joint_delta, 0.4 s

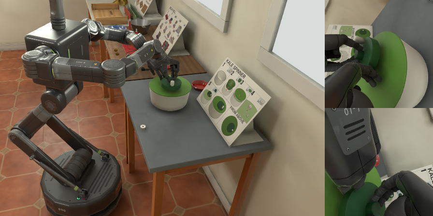R joints 92 -4 -87 74 60 -62 15, 523 184 975, 30 -16 -94, 45 89 0, 20, tips 15 23 124, 24 58 125, 7 58 125, -10 43 56, -22 42 51. L joints 42 61 -40 133 -137 78 -165, 428 253 933, 23 31 -92, -81 58 -1, 67, tips 15 -6 124, 24 -90 125, 6 -87 125, -10 -40 66, -21 -39 60. Torso joints 278. Base. Camera 770 -1120 1709, -18 80 -58, 97 25 5

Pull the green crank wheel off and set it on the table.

R500499501496502500496485t503530490i498488495m499485493r500500500l500500500 L504486482484503520488503t500500500i507496500m500500500r500500500l500500500 B500500500
